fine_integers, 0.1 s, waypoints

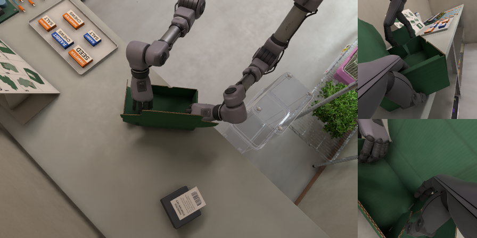R 674 -10 944, 3 -8 -100, 58 81 -5, 59, tips 15 10 124, 24 84 125, 5 84 125, -14 85 121, -36 84 109. L 546 161 873, -8 -28 -96, -64 75 -17, 9, tips 15 -31 125, 21 -55 126, 5 -55 126, -12 -57 121, -31 -62 109. Base. Camera 975 252 1961, -31 -10 -95, -64 76 13
67373,-1039,94357,9370,29427,-1064,5934,1464,961,12423,2385,8384,12530,500,8406,12498,-1417,8479,12125,-3592,8447,10926,54649,16098,87318,9992,-27792,3555,930,1527,-3085,12484,2110,-5489,12576,500,-5542,12620,-1163,-5670,12142,-3115,-6172,10885,0,0,0

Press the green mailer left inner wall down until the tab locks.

67339,-544,94017,10246,29266,-1199,6044,1480,978,12424,2368,8406,12530,500,8426,12501,-1401,8506,12181,-3551,8451,10928,53897,15847,86060,9823,-27390,3579,1448,1527,-2784,12482,2165,-5938,12545,500,-5984,12598,-1166,-6052,12148,-3228,-6632,10886,-5,12,-1
